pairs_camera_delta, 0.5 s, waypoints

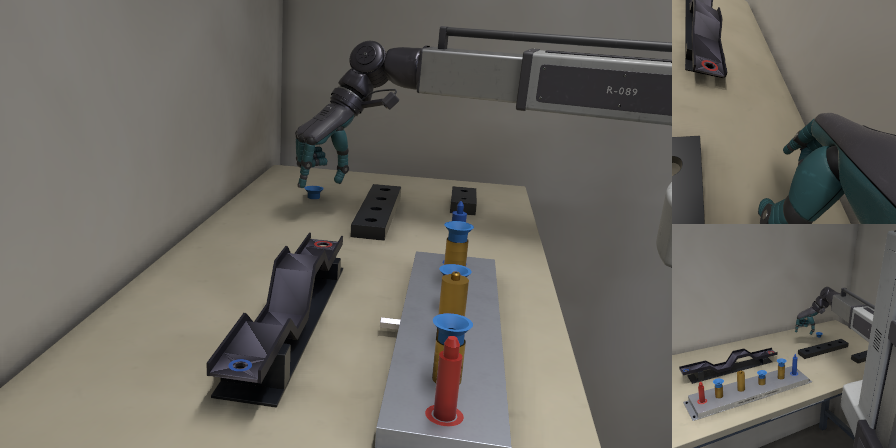R -29 -83 1246, -4 95 32, -84 14 -52, 37, tips 15 9 122, 15 86 123, 7 36 87, -8 32 78, -18 32 70. Base. Camera 1214, 4 -95 -32

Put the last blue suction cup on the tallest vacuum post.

position x=-20 y=-20 z=+145 rotation rx=-0.2 ry=+0.1 rz=+0.8 grip=+1 thumb thumb_x=+0 thumb_y=+0 thumb_z=+0 index index_x=+0 index_y=+0 index_z=+0 middle middle_x=+0 middle_y=+0 middle_z=+0 ring ring_x=+0 ring_y=+0 ring_z=+0 little little_x=+0 little_y=+0 little_z=+1 | base forward=+0 left=+0 turn_left=+0.0
